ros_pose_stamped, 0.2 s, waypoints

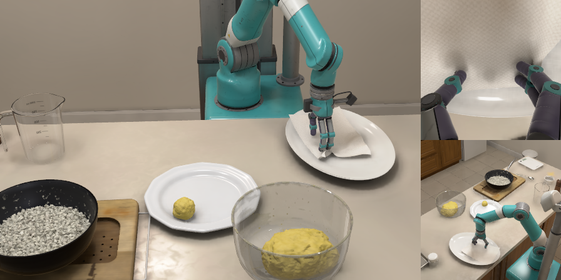R 398 194 26, 0 0 -100, 97 25 0, 61, tips 0 -38 122, 10 37 123, -10 37 123. Camera 1841 -39 916, -85 -2 -52, -1 100 -3
pose: {position: {x: 0.3976, y: 0.1940, z: 0.0263}, orientation: {x: 0.611, y: 0.792, z: -0.001, w: 0.000}}
gripper: {position: 0.0613}
thumb: {thumb_x: 0.0000, thumb_y: -0.0384, thumb_z: 0.1224}
index: {index_x: 0.0097, index_y: 0.0373, index_z: 0.1231}
middle: {middle_x: -0.0097, middle_y: 0.0372, middle_z: 0.1229}

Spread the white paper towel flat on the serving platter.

pose: {position: {x: 0.3976, y: 0.1941, z: 0.0222}, orientation: {x: 0.611, y: 0.792, z: -0.001, w: 0.000}}
gripper: {position: 0.0617}
thumb: {thumb_x: 0.0000, thumb_y: -0.0392, thumb_z: 0.1224}
index: {index_x: 0.0097, index_y: 0.0374, index_z: 0.1229}
middle: {middle_x: -0.0097, middle_y: 0.0376, middle_z: 0.1229}
